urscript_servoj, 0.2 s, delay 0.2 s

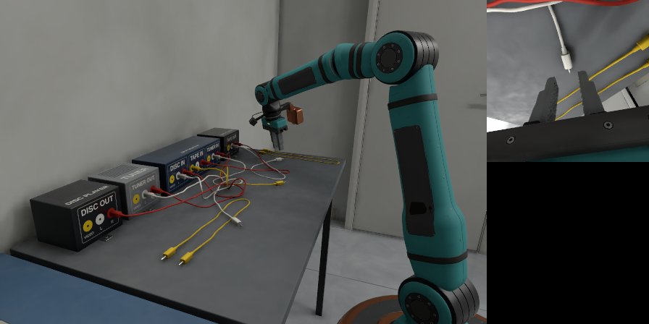R joints 43 13 95 -15 73 97, 544 -528 865, -18 -18 -97, 70 -72 0, 28. Camera 361 769 1198, 24 -93 -29, -97 -25 1
servoj([0.7518, 0.2251, 1.6558, -0.2645, 1.2780, 1.7001])
rq_move(191)

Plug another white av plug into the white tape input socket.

servoj([0.7488, 0.2338, 1.6809, -0.2736, 1.2461, 1.7135])
